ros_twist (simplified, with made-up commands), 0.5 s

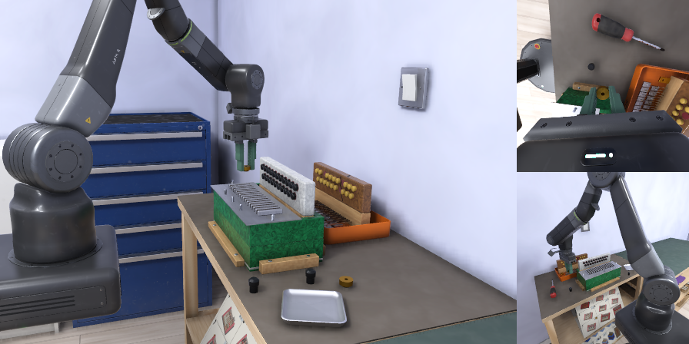R 508 221 128, 1 0 -100, 97 26 1, 22. Base. Camera 161 -893 387, 32 92 -23, 95 -32 1

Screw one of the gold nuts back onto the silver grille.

twist: {linear: {x: -0.058, y: -0.070, z: 0.050}, angular: {x: 0.00, y: 0.01, z: 1.62}}
gripper: {position: 0.000}
cmd_vel: {linear: {x: 0.000, y: 0.000}, angular: {z: 0.000}}
